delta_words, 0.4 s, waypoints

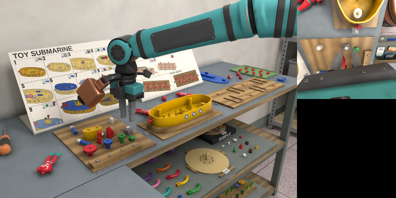R -73 392 816, 1 100 0, 77 0 -64, 29. Base. Camera 460, 0 38 93, 100 1 0

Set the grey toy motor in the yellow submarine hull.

R right 1 down 46 tipleft 1 open 5 B500500500
